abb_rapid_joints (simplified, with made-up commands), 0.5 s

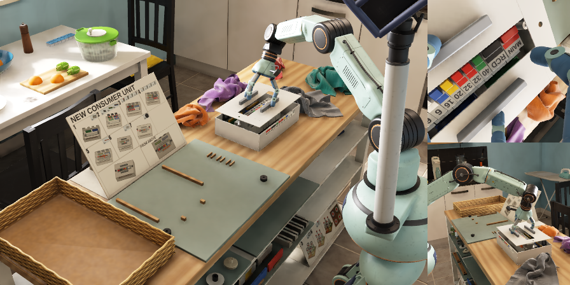R joints 28 49 61 31 81 -65, 571 -175 148, 2 51 -86, 88 40 26, 109, tips 0 -72 146, 40 23 148, -61 34 147. Torso joints 301. Base. Camera -331 1342 1074, 49 -68 -54, -81 -59 0
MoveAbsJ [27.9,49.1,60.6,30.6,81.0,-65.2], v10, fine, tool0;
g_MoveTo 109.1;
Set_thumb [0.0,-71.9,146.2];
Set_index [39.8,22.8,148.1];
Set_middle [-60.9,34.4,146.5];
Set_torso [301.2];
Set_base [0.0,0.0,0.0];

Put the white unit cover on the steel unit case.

MoveAbsJ [27.7,49.2,60.6,29.9,80.6,-65.3], v10, fine, tool0;
g_MoveTo 94.0;
Set_thumb [1.0,-56.9,147.8];
Set_index [39.6,22.6,148.1];
Set_middle [-46.9,17.4,147.5];
Set_base [0.0,-0.1,0.0];
